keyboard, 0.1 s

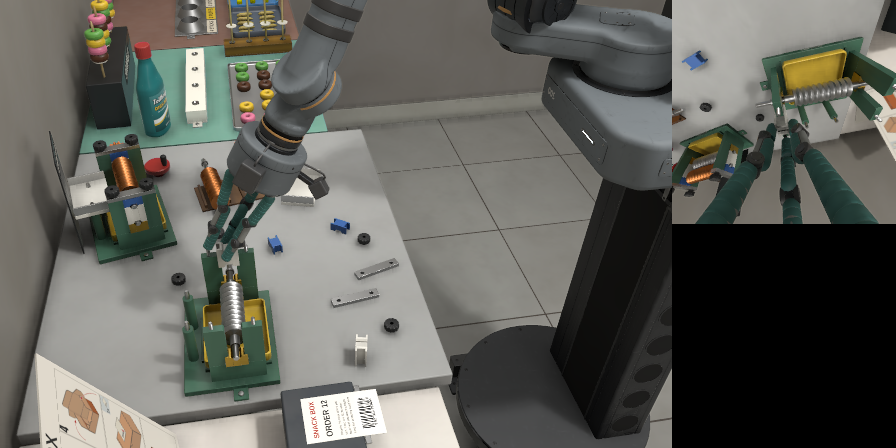R -176 684 778, -46 88 -9, 60 23 -77, 22. Base. Camera 821, 0 64 77, 100 0 0

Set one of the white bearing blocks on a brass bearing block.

> x2
